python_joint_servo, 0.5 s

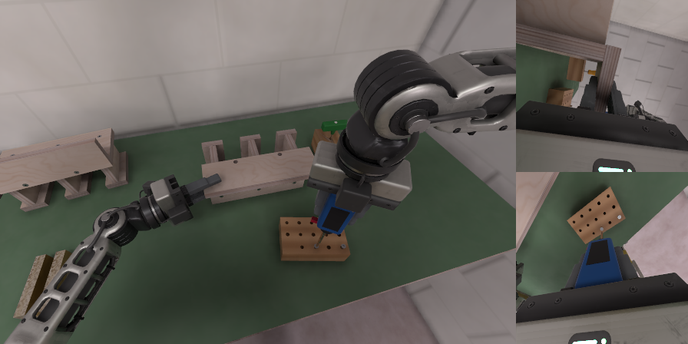R joints 97 43 -96 134 -87 86 110, 299 -124 218, 1 0 -100, -34 -94 0, 42. L joints -9 24 -9 106 -70 45 2, 415 98 139, 52 -86 0, -1 0 100, 18. Torso joints 466. Base. Head 0 50. Camera 117 0 534, 64 1 -77, 1 -100 0
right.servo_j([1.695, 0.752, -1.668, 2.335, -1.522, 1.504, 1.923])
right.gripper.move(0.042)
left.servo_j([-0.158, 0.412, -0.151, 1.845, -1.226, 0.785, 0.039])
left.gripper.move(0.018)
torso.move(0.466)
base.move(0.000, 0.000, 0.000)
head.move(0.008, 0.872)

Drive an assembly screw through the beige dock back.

right.servo_j([1.683, 0.756, -1.677, 2.328, -1.538, 1.498, 1.917])
right.gripper.move(0.032)
left.servo_j([-0.159, 0.407, -0.149, 1.838, -1.217, 0.790, 0.035])
left.gripper.move(0.000)
head.move(0.010, 0.872)
